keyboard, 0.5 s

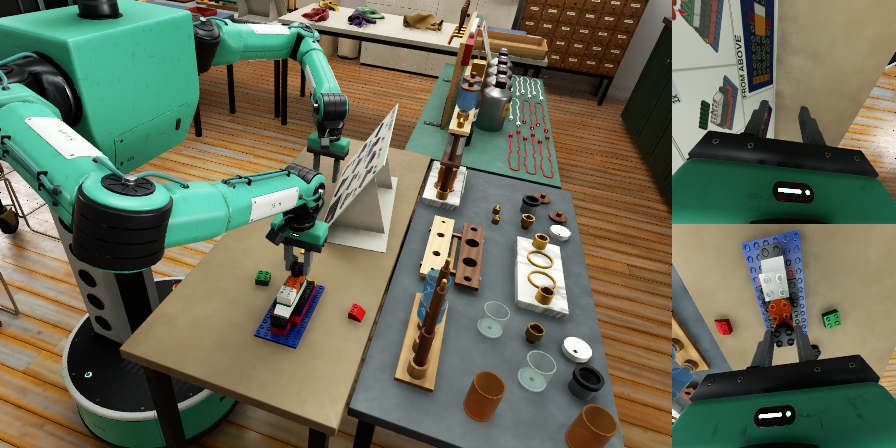R -33 646 714, 0 100 0, -96 0 29, 30. L 20 642 1109, -2 100 -2, -95 -1 30, 45. Base. Camera 1475, 5 59 81, 100 -8 0

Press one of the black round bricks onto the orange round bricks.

R> w1 z15
